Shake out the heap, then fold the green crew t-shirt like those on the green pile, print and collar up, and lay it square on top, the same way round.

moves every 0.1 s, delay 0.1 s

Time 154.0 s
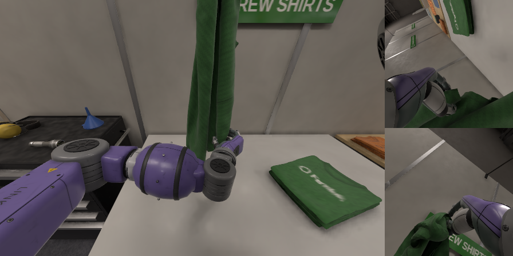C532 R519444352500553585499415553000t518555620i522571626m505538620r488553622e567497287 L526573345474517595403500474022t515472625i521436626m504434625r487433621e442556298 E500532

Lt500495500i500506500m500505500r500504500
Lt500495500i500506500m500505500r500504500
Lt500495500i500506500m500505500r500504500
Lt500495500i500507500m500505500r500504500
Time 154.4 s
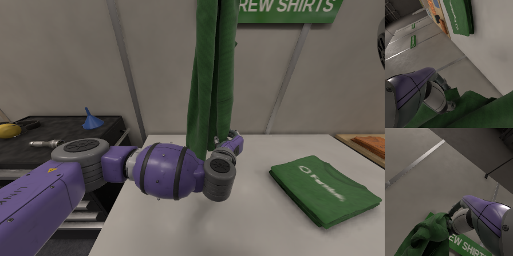C532 R519444352500553585499415553000t518555620i522571626m505538620r488553622e567497287 L526573345474517595403500474011t515467625i521442626m504439626r487437621e442556298 E500532

Lt500495500i500507500m500506500r500504500
Lt500494500i500507499m500506500r500505500
Lt500494500i500506498m500506500r500505500
Lt500492499m500506499r500505500
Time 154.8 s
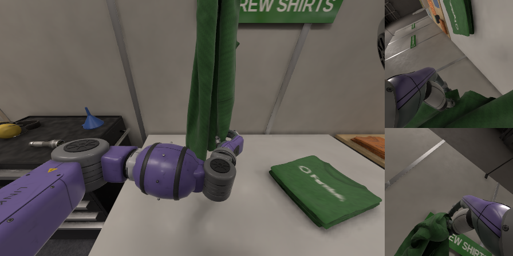C532 R519444352500553585499415553000t518555620i522571626m505538620r488553622e567497287 L526573345474517595403500474000t515463625i522449626m504446626r487443621e442556298 E500532

Lt500493499m500506499r500505500
Lt502485495i498509497m501504498r500508500
Lt503472488i497516493m501507496
Lt505462480i496523489m501511493
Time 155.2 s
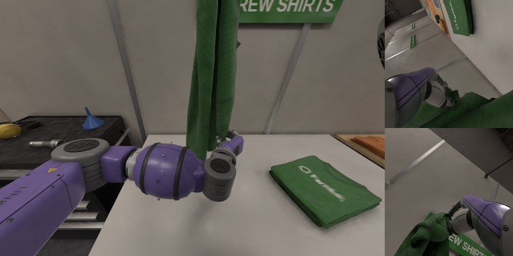C532 R519444352500553585499415553000t518555620i522571626m505538620r488553622e567497287 L526573345474517595403500474000t514461626i522449626m504449626r487451622e442556298 E500532

hold
hold
hold
hold
